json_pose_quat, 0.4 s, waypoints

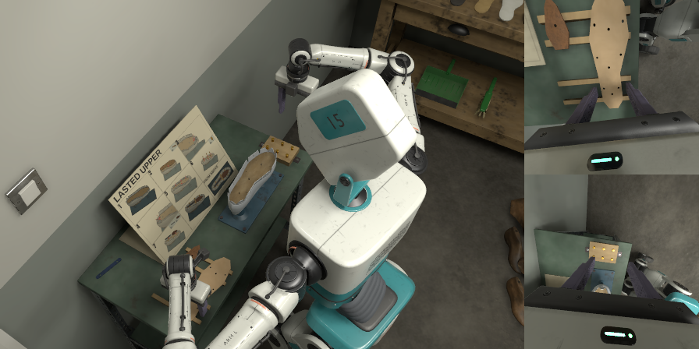R 467 -256 204, 0 0 -100, -96 -26 0, 78. L 273 381 21, 0 0 -100, -95 -32 0, 68. Base. Camera -216 607 1359, 41 -43 -81, -71 -70 1
{"right": {"position": [0.467, -0.256, 0.204], "rotation": [0.001, 0.795, -0.607, 0.002], "gripper": 0.078}, "left": {"position": [0.273, 0.381, 0.021], "rotation": [0.001, -0.813, 0.583, -0.001], "gripper": 0.068}, "base": [0.000, 0.000, 0.000]}

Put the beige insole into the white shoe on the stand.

{"right": {"rotation": [0.001, 0.795, -0.606, 0.003]}, "left": {"gripper": 0.038}}
